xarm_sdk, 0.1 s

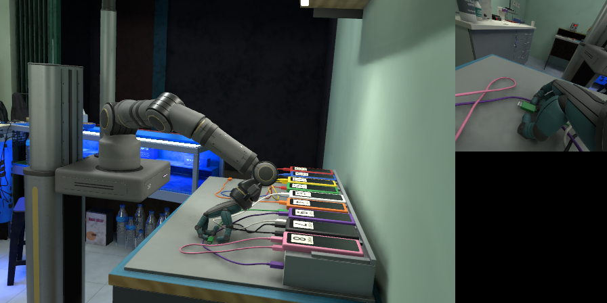R 433 -296 857, -1 -50 -86, -100 7 -3, 11, tips 14 23 90, 15 56 91, 5 36 62. Base. Camera 612 -1247 1250, -16 97 -17, 98 17 6
arm.set_servo_cartesian([432.9, -295.8, 856.9, -178.1, -30.3, -94.8])
arm.set_gripper_position(114)
arm.move_thumb(14.3, 22.7, 90.4)
arm.move_index(14.8, 55.7, 91.4)
arm.move_middle(5.2, 36.5, 62.3)
base.move(0.0, 0.0, 0.0)

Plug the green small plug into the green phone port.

arm.set_servo_cartesian([433.1, -296.1, 855.4, -178.0, -30.2, -94.8])
arm.set_gripper_position(96)
arm.move_thumb(14.3, 25.1, 90.4)
arm.move_index(14.1, 53.7, 91.7)
arm.move_middle(5.4, 36.6, 62.6)
base.move(0.1, 0.1, 0.0)
